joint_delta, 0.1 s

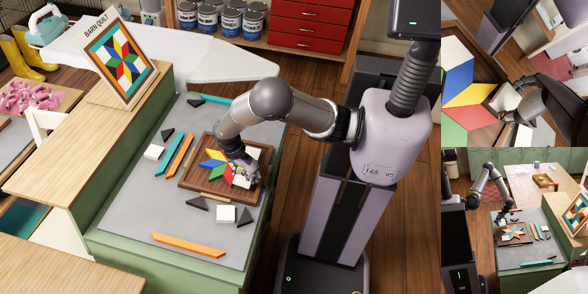R joints 139 24 -74 132 -132 56 -31, 108 -371 924, 0 -18 -98, 3 98 -18, 50, tips 12 7 104, 20 70 105, 5 70 105, -8 36 47. Torso joints 798. Base. Camera 870 -234 1846, -67 -19 -71, -27 96 0

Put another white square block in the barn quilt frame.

R504523510503523473486485t502516498i499492499m500493499r500500500 B500500500
